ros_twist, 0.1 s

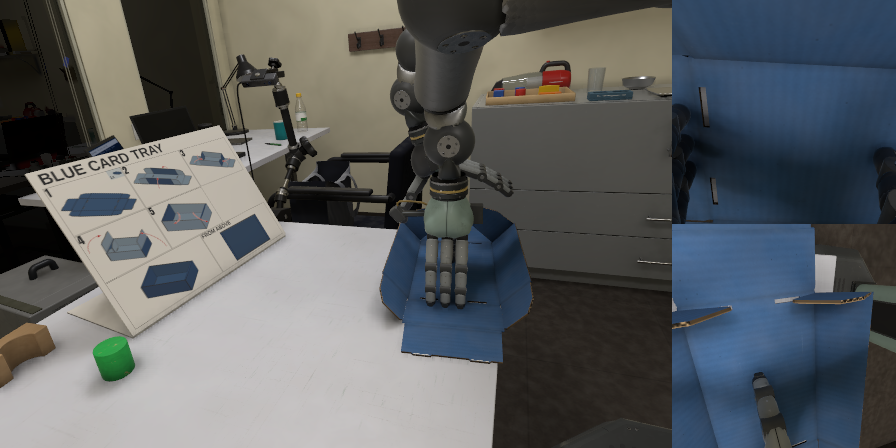R 469 -49 833, -33 -5 -94, -93 -14 33, 126, tips 0 -102 125, 23 103 128, 0 102 129, -23 100 130. L 458 77 757, -1 1 -100, 12 -99 -1, 126, tips 0 76 145, 23 -74 147, 0 -73 147, -23 -74 147. Base. Camera 344 723 1127, 41 -83 -37, -91 -41 -9

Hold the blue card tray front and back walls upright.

right_twist: {linear: {x: 0.012, y: 0.002, z: -0.008}, angular: {x: 0.00, y: 0.00, z: 0.00}}
right_gripper: {position: 0.126}
right_thumb: {thumb_x: 0.000, thumb_y: 0.000, thumb_z: 0.000}
right_index: {index_x: 0.000, index_y: 0.000, index_z: 0.000}
right_middle: {middle_x: 0.000, middle_y: 0.000, middle_z: 0.000}
right_ring: {ring_x: 0.000, ring_y: 0.000, ring_z: 0.000}
left_twist: {linear: {x: 0.000, y: 0.000, z: 0.000}, angular: {x: 0.00, y: 0.00, z: 0.00}}
left_gripper: {position: 0.116}
left_thumb: {thumb_x: 0.000, thumb_y: 0.000, thumb_z: 0.000}
left_index: {index_x: 0.000, index_y: 0.000, index_z: 0.000}
left_middle: {middle_x: 0.000, middle_y: 0.000, middle_z: 0.000}
left_ring: {ring_x: 0.000, ring_y: 0.000, ring_z: 0.000}
cmd_vel: {linear: {x: 0.000, y: 0.000}, angular: {z: 0.00}}
